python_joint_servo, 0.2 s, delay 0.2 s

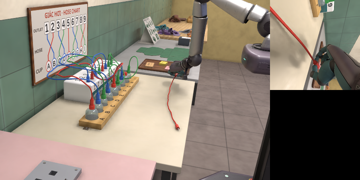R joints 18 71 -9 107 26 -51 -49, 471 -304 47, -8 -69 -72, 99 -16 5, 2, tips 17 35 105, 19 59 107, 6 45 62, -10 43 55, -22 42 50. Torso joints 795. Base. Camera 368 1385 566, 19 -92 -35, -97 -23 6
arm.servo_j([0.310, 1.232, -0.151, 1.867, 0.455, -0.889, -0.851])
arm.gripper.move(0.002)
arm.move_thumb(0.017, 0.035, 0.105)
arm.move_index(0.019, 0.059, 0.107)
arm.move_middle(0.006, 0.045, 0.062)
arm.move_ring(-0.010, 0.043, 0.055)
arm.move_little(-0.022, 0.042, 0.050)
torso.move(0.795)
base.move(0.000, 0.000, 0.000)

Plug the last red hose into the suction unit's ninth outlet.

arm.servo_j([0.540, 1.068, -0.087, 1.998, -0.067, -0.986, -0.576])
arm.gripper.move(0.000)
arm.move_thumb(0.018, 0.046, 0.101)
arm.move_index(0.020, 0.047, 0.101)
arm.move_middle(0.006, 0.044, 0.063)
arm.move_ring(-0.011, 0.043, 0.055)
arm.move_little(-0.021, 0.041, 0.051)
torso.move(0.794)
